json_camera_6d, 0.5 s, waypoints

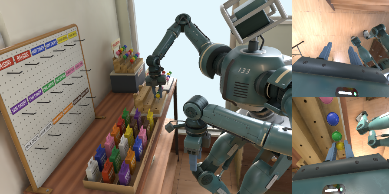R 71 -8 1375, 15 90 41, 96 -3 -28, 24. L 169 218 803, 9 89 44, 42 -43 80, 53. Base. Camera 686, -9 -89 -44
{"right": {"position": [0.071, -0.008, 1.375], "rotation": [0.235, -0.436, 0.869, 0.961, -0.031, -0.275], "gripper": 0.024}, "left": {"position": [0.169, 0.218, 0.803], "rotation": [-0.902, -0.114, 0.417, 0.423, -0.433, 0.796], "gripper": 0.053}, "base": [0.000, 0.000, 0.000]}

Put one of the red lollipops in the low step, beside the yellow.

{"right": {"position": [0.069, -0.022, 1.369], "rotation": [0.234, -0.436, 0.869, 0.961, -0.031, -0.275], "gripper": 0.039}, "left": {"position": [0.169, 0.218, 0.803], "rotation": [-0.902, -0.120, 0.414, 0.423, -0.431, 0.797], "gripper": 0.053}, "base": [0.000, 0.000, 0.000]}
